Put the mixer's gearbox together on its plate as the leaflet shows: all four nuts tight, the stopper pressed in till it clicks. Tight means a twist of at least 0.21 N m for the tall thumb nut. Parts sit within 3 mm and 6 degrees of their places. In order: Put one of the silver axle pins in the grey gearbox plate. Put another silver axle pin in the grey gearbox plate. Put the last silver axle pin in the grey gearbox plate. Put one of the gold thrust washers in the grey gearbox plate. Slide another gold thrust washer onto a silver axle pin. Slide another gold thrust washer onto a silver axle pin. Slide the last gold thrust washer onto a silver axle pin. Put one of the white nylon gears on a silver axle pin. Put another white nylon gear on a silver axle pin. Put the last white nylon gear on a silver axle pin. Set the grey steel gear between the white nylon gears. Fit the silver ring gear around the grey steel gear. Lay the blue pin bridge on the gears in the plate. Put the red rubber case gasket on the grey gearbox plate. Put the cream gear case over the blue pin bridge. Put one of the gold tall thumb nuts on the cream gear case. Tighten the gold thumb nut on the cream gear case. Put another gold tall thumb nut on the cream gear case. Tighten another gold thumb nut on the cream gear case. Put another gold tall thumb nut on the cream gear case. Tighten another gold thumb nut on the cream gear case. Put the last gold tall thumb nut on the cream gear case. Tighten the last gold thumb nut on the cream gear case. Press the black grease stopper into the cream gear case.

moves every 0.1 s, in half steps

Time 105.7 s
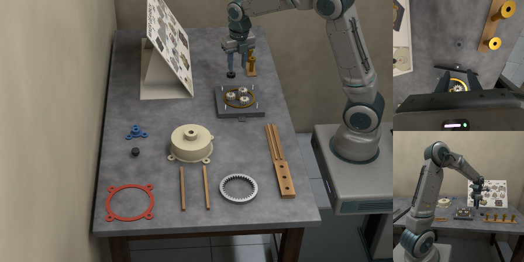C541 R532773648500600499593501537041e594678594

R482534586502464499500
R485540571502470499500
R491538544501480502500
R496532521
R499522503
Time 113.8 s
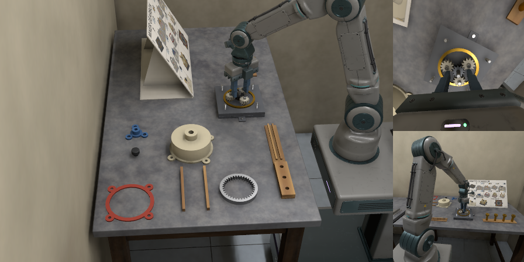C541 R534779619500600500584500555040e601674585

R500440491500496500500
R501446477500492500500
R497458446500480500500
R498468416500466500500
R499482393500458500500
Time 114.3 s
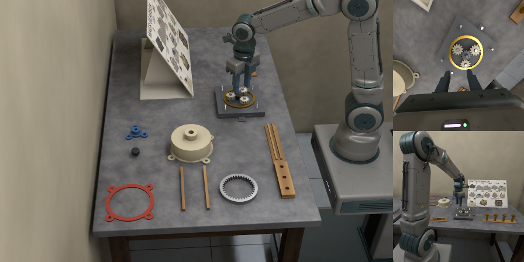C541 R534768606500600500573500568040e609672581

R498492386500456500500
R499502384500454500500
R498504382500454500500
R500506383499454498500
R499506384497454499500
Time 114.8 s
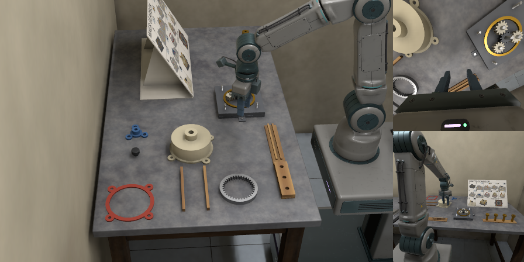C541 R534768579500600501545499590040e613671577

R499508384497454499500
R499508384500454500500
R499508384500456500500
R499508384498456501500
R499506384498454501500
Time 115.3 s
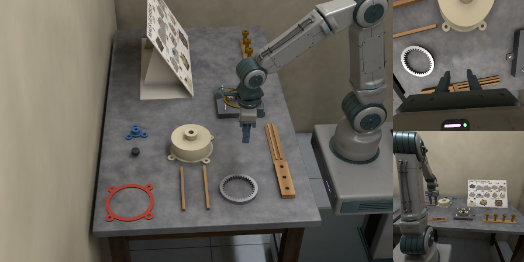C541 R534770547500600500502500600040e610672572

R499506384500454500500
R498508382500454500500
R499510384499454498500
R500516385497456499500e448518472
R497524389498458501500
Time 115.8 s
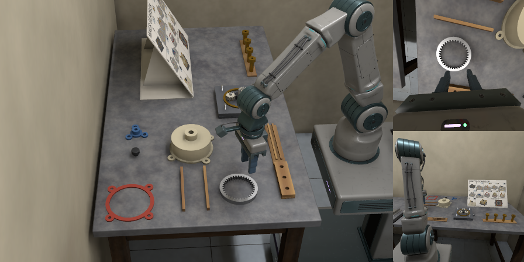C541 R534773518500600500463500593040e599675565

R497534405498462501500
R501540424500470500500
R500538456500482500500
R499532482
R499522498
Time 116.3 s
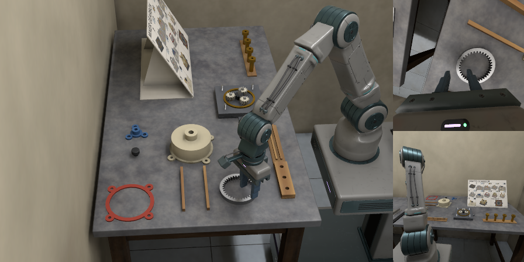C541 R534782505500600500447500585040e589680558

R501514502
hold
hold
hold
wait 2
R501518502500500500490
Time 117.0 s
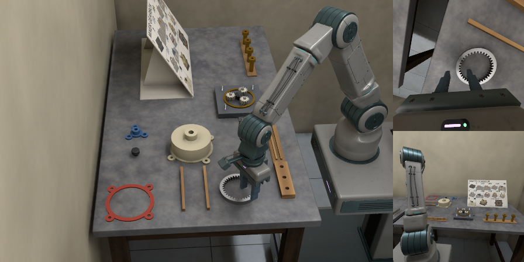C541 R534783505500600500447500585040e588680558

R503534501
R503540501
R500532500
R498522501
R498514501
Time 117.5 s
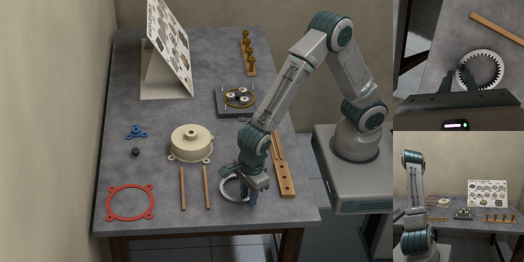C541 R534791505500600500447500585030e585682557

hold
hold
hold
R500500500500500500470
hold
hold
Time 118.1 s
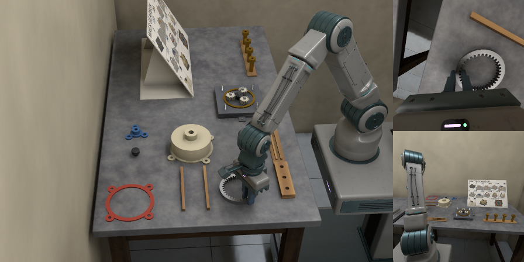C541 R534792505500600500447500585013e585682556

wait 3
R500476500
R501452502
R500436512498504501500
R500440528500508500500
R497448559500516500500
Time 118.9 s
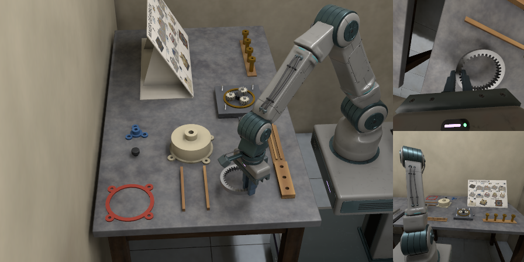C541 R534782507500600499449501586013e590679560

R496454587503524501500
R494464607501530502500
R494474611502532499500
R494482616502532499500
R494484616503532501500
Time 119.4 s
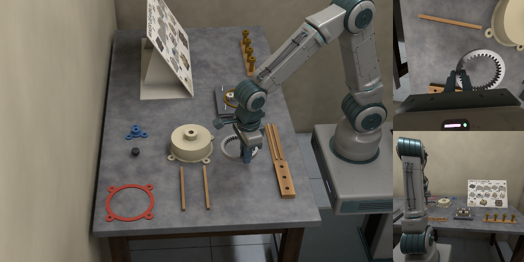C541 R533774529500600499469501595013e601674569

R496484615501532502500
R495486613502532499500
R493486614502532499500
R493486614502532499500
R496486615503532501500
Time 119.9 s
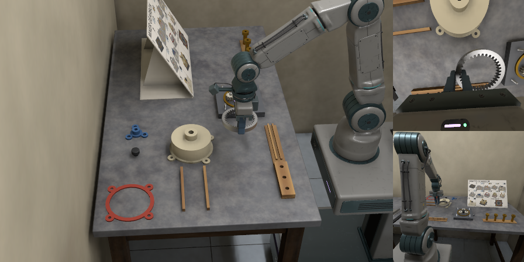C541 R531771561500600499500501600013e608672575

R496486615503532501500
R495486613503532501500
R493486614502532499500
R494492616502532499500
R495500613502532499500
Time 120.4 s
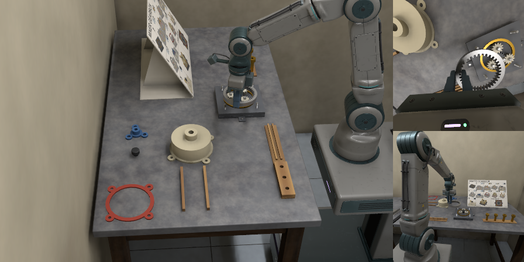C541 R530768587500600499525501597013e608672579

R496510603503530501500
R496522587503524501500
R498534557500516500500
R499542526
R499540507502502499500
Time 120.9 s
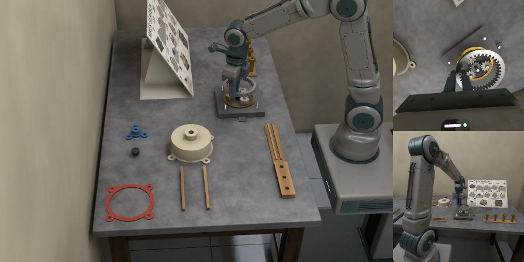C541 R528775608500600498545502589013e602674584

R500532500
R500520500
R500510500
R502504499
R502500499
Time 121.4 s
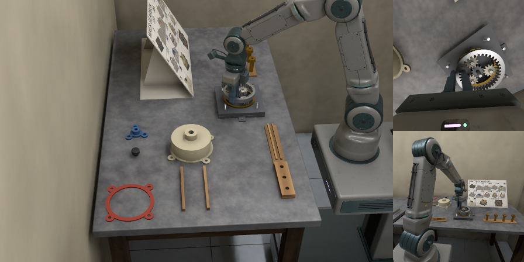C541 R528781608500600499545501589013e599675585

hold
hold
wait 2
R500500500503500498500
R500504500
R502508499
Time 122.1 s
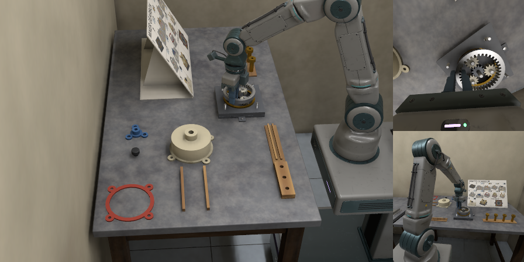C541 R528781608501600500545500589013e598675585

R503508501
R501508502
R500508500
R499510498
R499512498
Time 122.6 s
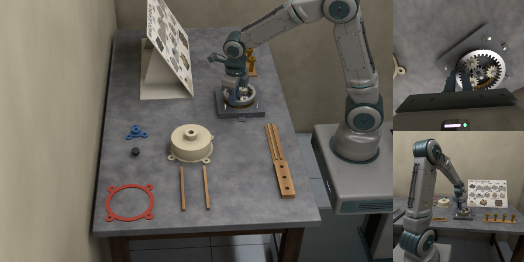C541 R529783609501600502545497589014e597675585

R499514498
R500498500500500500500
R499492498498500501500
hold
hold
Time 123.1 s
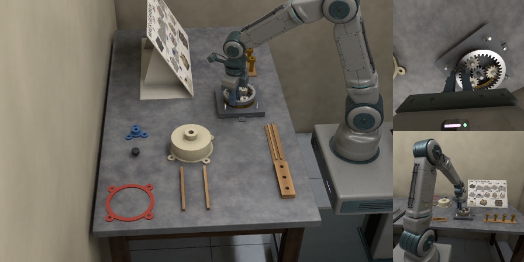C541 R529783609501600502545498589014e597675585

hold
hold
hold
hold
R501504497497500502500
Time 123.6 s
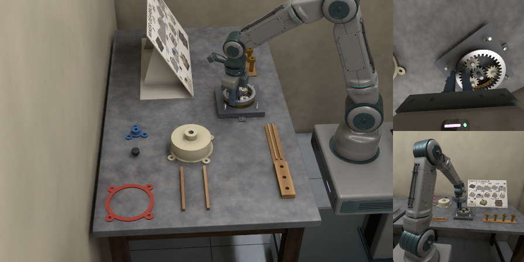C541 R529783609501600502545498589013e597675585

R501508497
R501510497
R498512497
R498510497497500502500
hold
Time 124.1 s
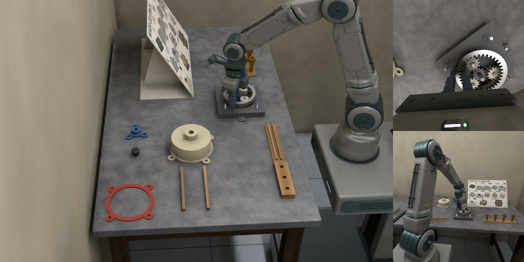C541 R529785609501600502545498589014e596676585

hold
hold
R500498500
hold
hold
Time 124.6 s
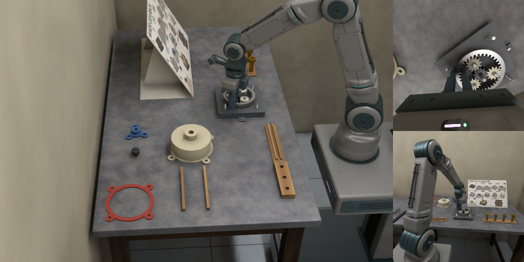C541 R528785608500600500545500589013e596676585

R500498500502500499500
hold
hold
hold
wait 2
R500500500500500500510
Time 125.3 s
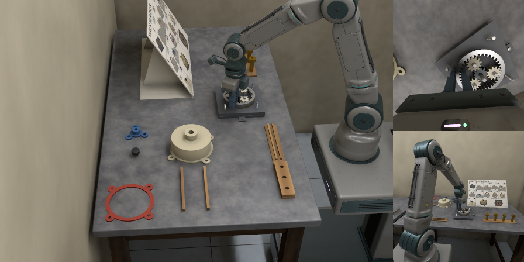C541 R528785608500600501545499589018e596676585

R500500500500500500507
hold
hold
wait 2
R501476502
R498454501
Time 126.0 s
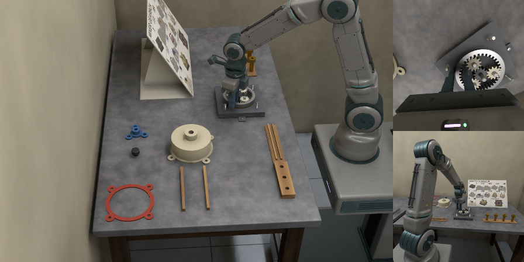C541 R528784608501600500545499589020e597675585

R484444495499496503500
R463452487499494503500
R430462478502488503500
R404470469503484505500
R389482462503480505500
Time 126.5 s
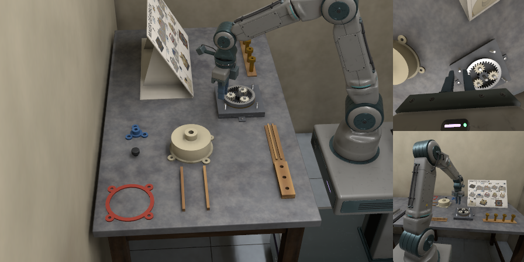C541 R516772604498600501538500593020e594676584

R385488459501480506500
R385494459502480508500
R385494459502482508500
R383496460502482508500
R383496460502480508500
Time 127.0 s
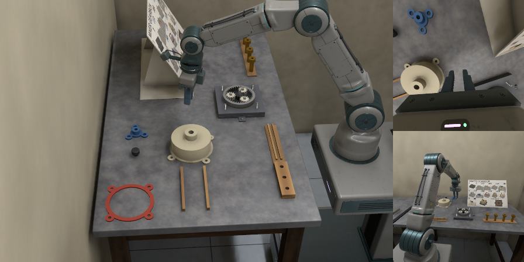C541 R487770594492600502522500598020e575686583

R383496460500480509500
R385496459500480509500
R385502459500480509500
R388510460500480509500
R399520463499484507500
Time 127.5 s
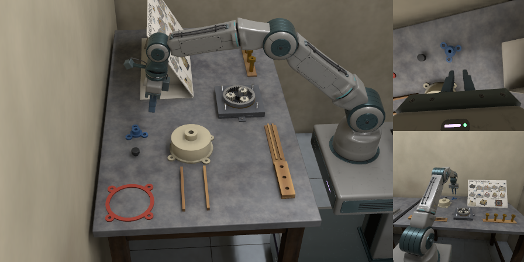C541 R458770583486599501504500600020e554706581

R415528472499486507500
R447532484
R477530492
R495520498
R500514500
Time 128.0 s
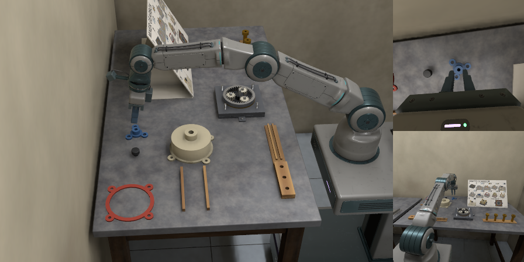C541 R446777579483598499498500600020e545721579

R501508502
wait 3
R500500500
hold
hold
R500514500500498500522
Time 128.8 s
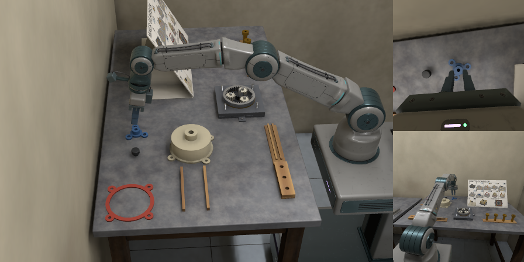C541 R446778579482598499498500600020e545720579

R502528499
R502538499
R502536499
R500534500
R500530500
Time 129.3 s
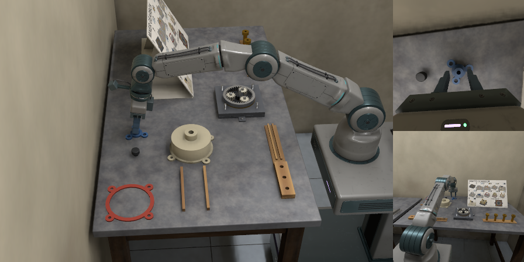C541 R447786579483598499497500600042e545720580

R500520500
R502512499
R500504500
hold
R500500500
hold
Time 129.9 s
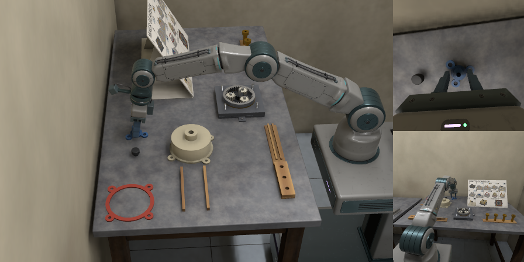C541 R447789579482598499497500600042e544721580

hold
R500500500500500500460
R500500500500500500460
R500500500500500500475
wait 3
R500474500
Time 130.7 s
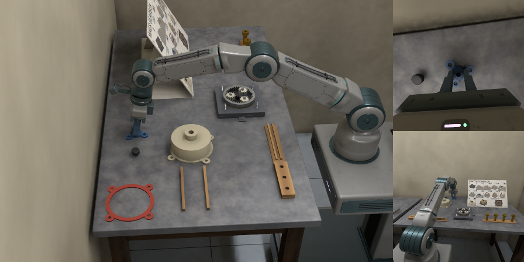C541 R447790579482598499497500600025e544721580

R503450501
R516436507500504500500
R531444515500508500500
R560450528500514500500
R587456540500518500500
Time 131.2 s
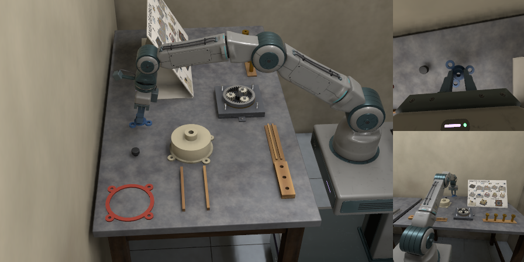C541 R453777581482598500502500600025e551710580

R605464548500522500500
R608474549499524498500
R608482549501524497500
R609484551501524497500
R611482550499522498500
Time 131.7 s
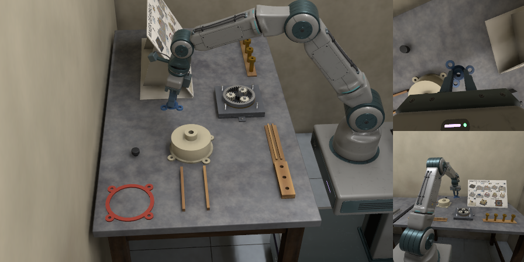C541 R477771593483598504520500598025e573688582

R610484548499524498500
R608484549500524500500
R608484549502524499500
R609484551501524497500
R609486551499524498500
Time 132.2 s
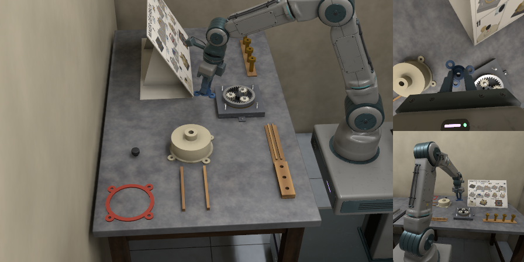C541 R507766607484598508542500591025e595676582

R609492551499524498500
R608498549500522500500
R595510543501520497500
R577520535499516498500
R546528520499510498500
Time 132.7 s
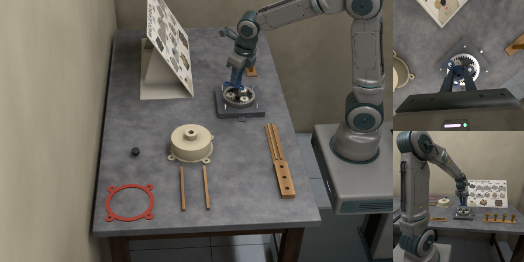C541 R532767618486599510558500582025e613671582

R521530509
R504524502502502499500
R500516500
hold
hold
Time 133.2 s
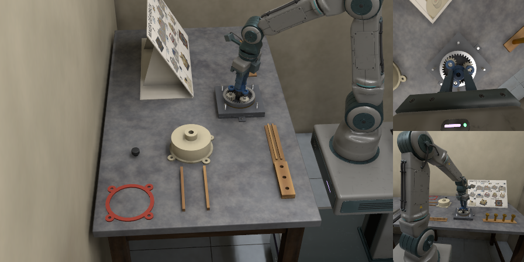C541 R534773619486599510560500580025e612671582

hold
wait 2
R498502501
R498504501
R498506501501500502500
R500508500
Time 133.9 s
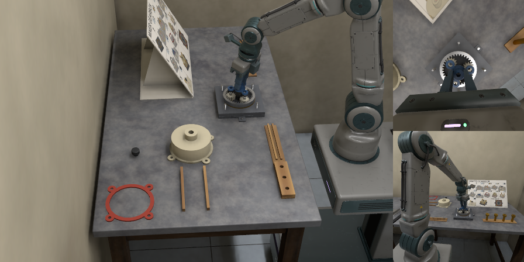C541 R534773619486598511560500580025e612671582

R500510500
R500510500
R500510500
R500510500
R500510500
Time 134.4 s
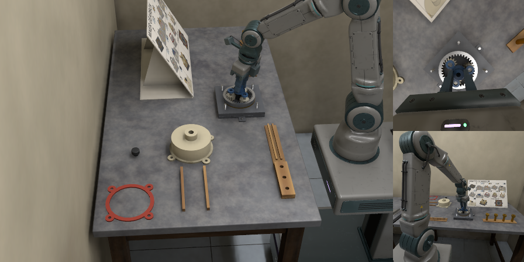C541 R534776619486598511560500580025e610671582

R500510500
R500510500
R500510500
R500510500
R500510500
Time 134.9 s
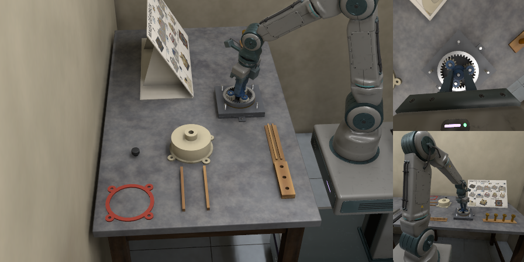C541 R534779619486598511560500580025e609672583

R500508500
hold
hold
R500502500500498500513
hold
R500502500500500500500
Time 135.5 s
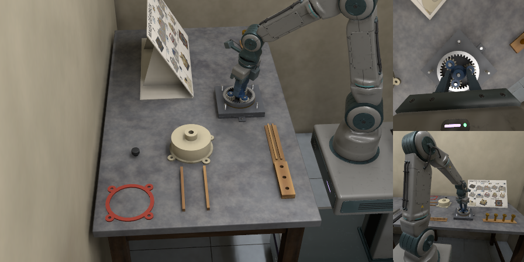C541 R534780619485598511559500581038e608672583

hold
hold
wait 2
R500476500
R499456498
R489446485500494500500
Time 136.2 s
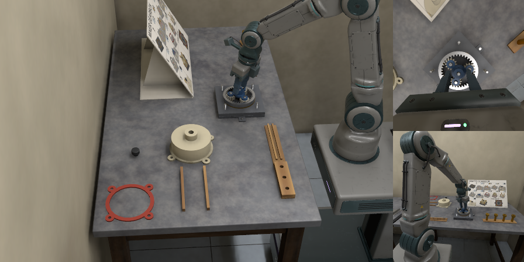C541 R534775619485598511559500580038e611671582

R478454469499486498500
R459466443498476497500
R443476424498468497500
R433490409497462495500
R432500408497460495500
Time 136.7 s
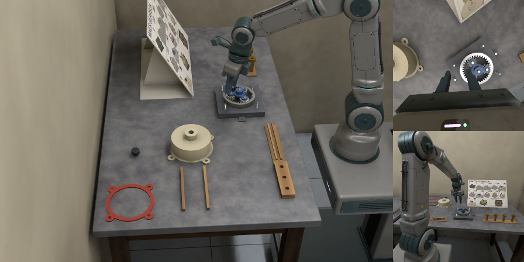C541 R525767607486599507544500590038e608672580

R433506407498462497500
R434508408498462497500
R433508409500460496500
R433508409500460496500
R433510409500462496500
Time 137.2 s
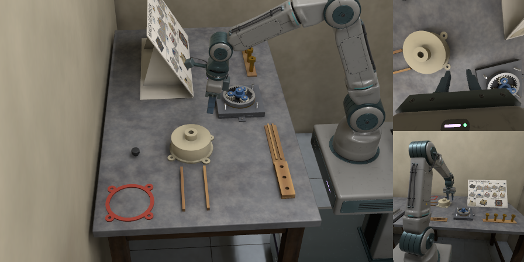C541 R506769581489599501507500600038e594676578

R434510408498462497500
R434510408500462496500
R434508411501462497500
R433508409501462497500
R434508411500460496500
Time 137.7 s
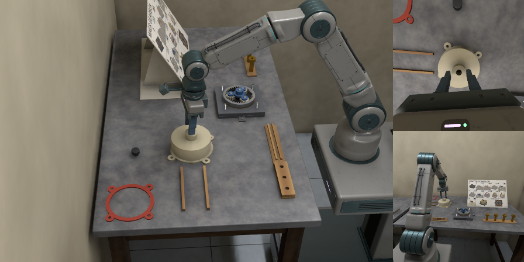C541 R492771560493600499477500597038e576685573

R434508408500460496500
R434510408501462497500
R434512411503462498500
R434514411502462496500
R434520411502462496500
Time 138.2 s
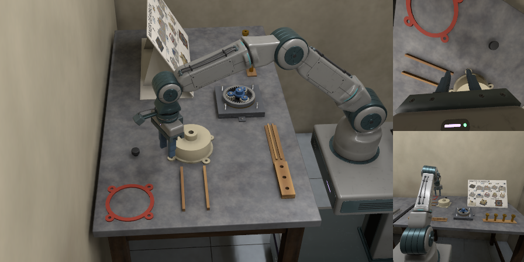C541 R473774535498600499443500582038e558703563

R436528415502464496500
R447538427502468499500
R460546445502476499500
R477540472501486502500
R490532490
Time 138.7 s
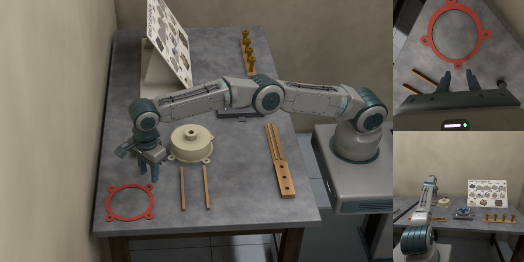C541 R462782519500600500425500567038e544730550

R498518501
R498512501
hold
R500502500
hold
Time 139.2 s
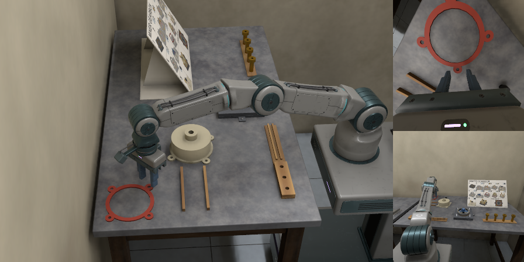C541 R462786519500600500425500566038e544730551

hold
hold
R503512501
R505524502
R505528502
R503522501
